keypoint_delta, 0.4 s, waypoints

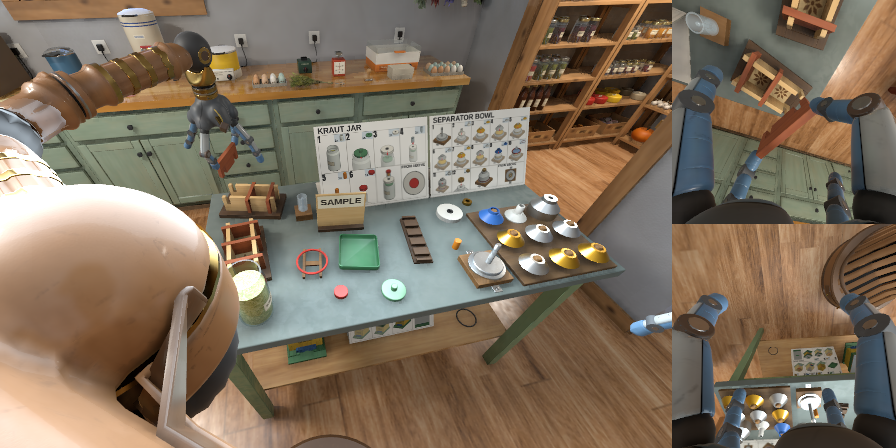R 608 452 145, 0 100 0, -79 0 61, 195, tips 0 -110 179, 109 0 179, 0 109 179, -109 0 179. L -350 440 778, -4 99 11, -21 10 -97, 106, tips 0 62 179, 116 0 177, 0 -63 179, -127 0 173. Base. Head 37 44. Camera 684, 0 70 72, 100 0 0

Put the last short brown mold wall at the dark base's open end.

R500500500500501500500500500r500500500 L471564510510501517476499492t500478494i500500500m500533491r498500498 B500500500
